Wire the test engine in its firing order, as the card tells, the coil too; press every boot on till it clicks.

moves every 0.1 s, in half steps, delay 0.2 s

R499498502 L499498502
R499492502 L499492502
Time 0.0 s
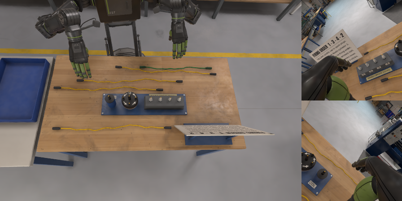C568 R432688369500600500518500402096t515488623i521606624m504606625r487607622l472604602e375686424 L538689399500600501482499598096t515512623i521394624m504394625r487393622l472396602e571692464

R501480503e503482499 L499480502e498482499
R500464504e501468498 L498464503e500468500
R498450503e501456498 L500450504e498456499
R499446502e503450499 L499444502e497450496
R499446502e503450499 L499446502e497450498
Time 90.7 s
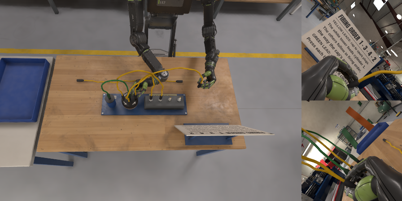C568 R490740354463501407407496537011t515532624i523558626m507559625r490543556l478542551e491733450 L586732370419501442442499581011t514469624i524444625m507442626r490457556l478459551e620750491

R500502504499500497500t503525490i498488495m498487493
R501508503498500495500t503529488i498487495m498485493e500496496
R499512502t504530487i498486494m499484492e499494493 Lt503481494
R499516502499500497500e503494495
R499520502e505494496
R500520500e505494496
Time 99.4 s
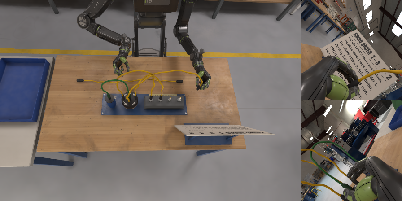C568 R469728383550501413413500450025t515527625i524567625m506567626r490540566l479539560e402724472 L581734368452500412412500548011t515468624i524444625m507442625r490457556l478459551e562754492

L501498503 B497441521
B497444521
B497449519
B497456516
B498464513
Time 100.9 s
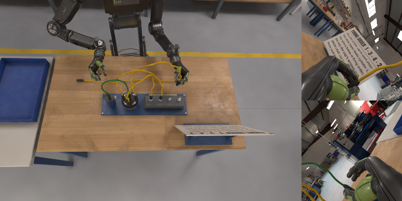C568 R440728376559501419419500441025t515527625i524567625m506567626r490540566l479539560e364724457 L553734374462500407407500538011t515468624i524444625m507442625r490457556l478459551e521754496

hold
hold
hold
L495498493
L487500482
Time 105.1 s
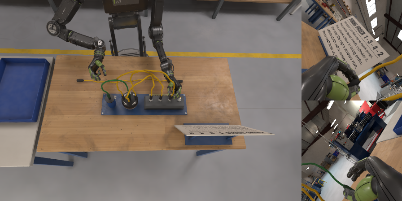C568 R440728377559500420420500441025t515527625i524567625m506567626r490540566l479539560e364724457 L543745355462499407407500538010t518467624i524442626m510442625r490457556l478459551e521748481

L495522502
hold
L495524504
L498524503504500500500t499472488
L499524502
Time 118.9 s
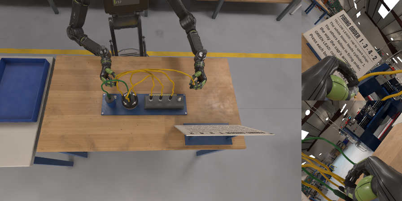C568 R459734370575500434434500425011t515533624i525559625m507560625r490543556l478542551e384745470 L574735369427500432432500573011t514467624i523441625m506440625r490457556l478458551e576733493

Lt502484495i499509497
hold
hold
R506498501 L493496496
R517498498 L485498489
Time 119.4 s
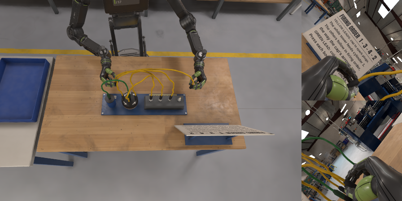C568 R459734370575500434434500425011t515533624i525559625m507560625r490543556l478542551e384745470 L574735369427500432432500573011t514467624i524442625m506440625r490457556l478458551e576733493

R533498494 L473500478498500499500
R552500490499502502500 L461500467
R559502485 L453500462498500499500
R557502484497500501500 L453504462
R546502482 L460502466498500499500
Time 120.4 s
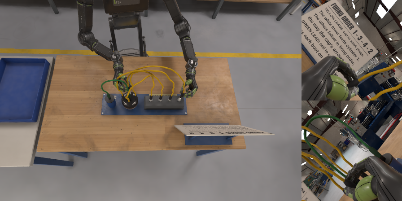C568 R479736363575500434434497425011t515533624i525559625m507560625r490543556l478542551e403748462 L558737355426500432432502574011t514467624i524442625m506440625r490457556l478458551e565735480

R497510501 L496512503
R496512503 L498510503
R497510501 L496508503
R497506501 L499504502
hold
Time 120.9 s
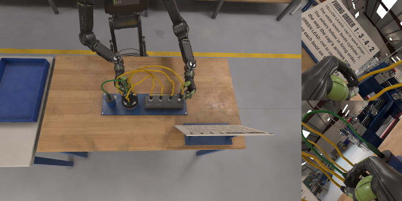C568 R479740362575500434434497425011t515533624i525559625m507560625r490543556l478542551e404749463 L558741355426500432432502574011t514467624i524442625m506440625r490457556l478458551e562736479

L499498502
hold
Rt502517495m499492497
hold
hold
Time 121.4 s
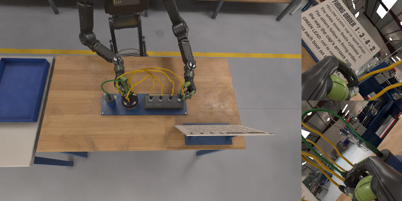C568 R479740362575500434434498425011t515533624i525559625m507560625r490543556l478542551e404749463 L558742355426500432432502574011t514467624i524442625m506440625r490457556l478458551e562736479

hold
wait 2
R496502503501500498500t502520493i498491497m499490496 L499500502502500501500t503480493i498510496m499509496
R498506503t503527488i497487495m499487493 L497506501t504473489i497514494m499513494
R499510502501500498500t503528488 L496510503502500501500t504472489
R499516502t503529487i497485494m499485493 L496514503
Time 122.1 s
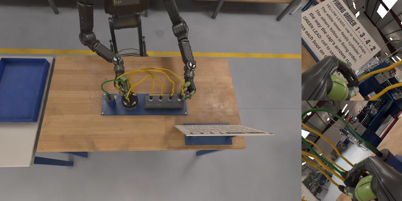C568 R479741362575500434434498425010t515534624i524559625m506559625r490543556l478542551e404749463 L558742355426500432432501574011t514467624i523442625m506441625r490457556l478458551e562736479

R499518502503500499500t503528488 L496518503502500501500i498515494
R502520501 L495520502
R503522502 L494522503
R503522504 L494524503
R503522506t500528487m501486493 L494524503
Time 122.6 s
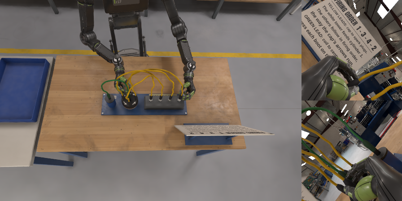C568 R479743362575499434434499425010t518534624i526559626m504559625r490543556l478542551e405749463 L558744355427499432432501573010t516466624i525442625m506440625r490457556l478458551e560737478

R503522506 L495522504
R500522504t498527488 L497522505
R498522503 L498524503
R497518501 L499524502
R498518499 L498522499t500474489i495516493m499514493
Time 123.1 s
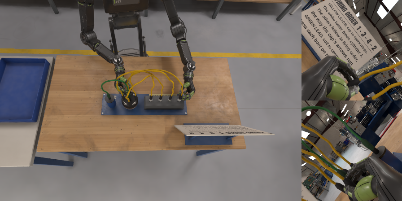C568 R479744362575499434434499425010t518535624i526560626m506560626r490543556l478542551e405749464 L558745355427498432432501573010t517466624i525441625m506440625r490457556l478458551e559737477

R498518499 L497518498
R499518497 L497520498
R502520497 L494522499
R504520497t497527488i495483494 L493522501
R503522499 L490524501
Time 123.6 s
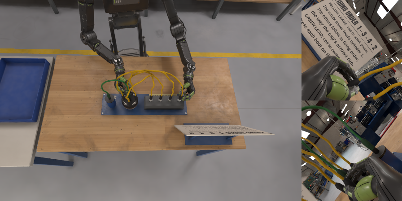C568 R479744362575499434434499425010t518535624i526560626m506560625r490543556l478542551e406749464 L558745355427498432432501573010t516466624i524441625m505440625r490457556l478458551e558737476

R503522502 L492524502
R503522504 L492526502
R501524503t496526489 L494526503
R499524502 Lt502472488i497515495
R498524499t500528488 L495526502
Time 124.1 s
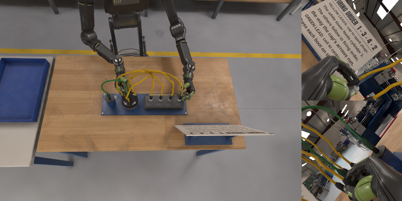C568 R479744362575498434434498425010t518535624i526560626m507560626r490543556l478542551e406750464 L558745355427498432432501573010t516465624i524440625m505440625r490457556l478458551e558737477

hold
L496526500
hold
hold
R498520499t499521492i496487496m499488495 L496520500t500479491i498513495m500511495
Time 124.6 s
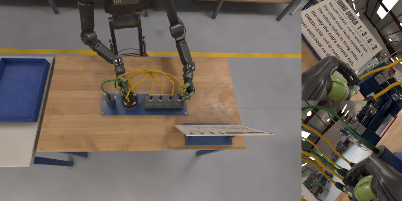C568 R479744362575498434434498425010t519535624i526560626m507560626r490543556l478542551e406749464 L558746355427498432432501573010t518465624i524440626m505439625r490457556l478458551e558737476

R500514500t500507498i499496499m500496499 L497514501t500493498i499504499m500504499
R500504500t500499500i500501500m500501500 L497506501t500501500i500499500m500499500
R499496502t499497500i500503500m500503500 L496496503t500503500i499497500m500497500
R496490503t499496499i500505499m500505499 L498490503t499504500i499495500m500495500
R492488507t497493500i499507499m500507499r500498504l501498503 L502486508t498506500i500493499m500493500r500502503l501502503
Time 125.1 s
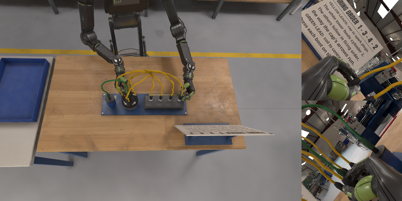C568 R479745362575500434434499425015t520532624i526562627m507562626r490543556l478542551e405750464 L558746355427500432432500573015t518468624i524438626m505437625r490457556l478458551e559737478

R480486519t496494500i499504499m500504500r500499504l500499503 L514484519t498505500i500496499m501497500r500501503l501503504
R469484531t497497500i499501500r500498506l500498505 L526484531t498503500i500499500m501500500r500502506l500501503
R459480537t498500500i499499500r500500504l500499503 L535482540i500501500r500501504l500501502
R453478543r500500504 L544478545t499500500l500500502
R447474546r500500502l501500502 L549474548r500500502
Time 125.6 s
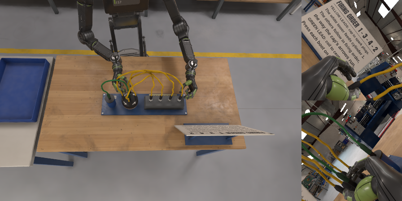C568 R473741367575501434434499425027t516526624i524567626m507568626r490541562l478540556e398750468 L563743360427500432432500573026t516473624i523432626m506433625r490459562l478460555e565737484

R443472548r500500502 L552470550r500500502l500500502e548482545
R443470548r500500502 L553468553r500500502
R446470548l500500502 L550470551r500500502l501500502
R456474537r500499501 L538474539
R470484525 L525482525r500501501
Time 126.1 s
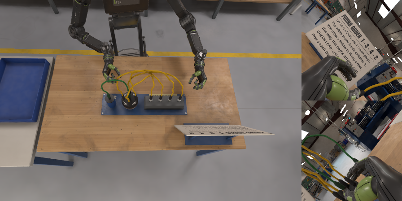C568 R459734380575501434434500425026t515526624i524567625m507568626r490541565l478539559e381746477 L578736374427500432432499573025t515473624i524433625m506433625r490459565l478460558e577733497

R485492510 L511492513l500500501
R495496504 L503496504
Ll500501501
hold
hold
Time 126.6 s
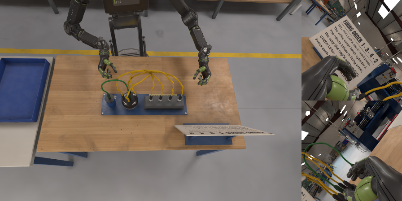C568 R455732384575500434434500425026t515526624i524567625m507568626r490540566l478539560e377745480 L582734377427500432432499573025t515473624i524433625m506433625r490460566l479461559e579731500

hold
hold
hold
hold
hold
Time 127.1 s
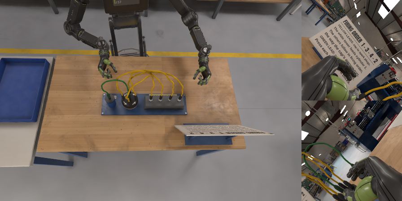C568 R455732384575500434434500425026t515526624i524567625m507568626r490540566l478539560e377745480 L581734377427500432432499573025t515473624i524433625m506433625r490460566l479461560e579731500

R497498501
hold
hold
hold
hold
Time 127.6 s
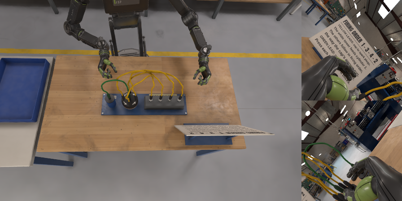C568 R455732384575500434434500425026t515526624i524567625m507568626r490540566l478539560e377745480 L582734377427500432432499573025t515473624i524433625m506433625r490460566l479461560e579731500

done
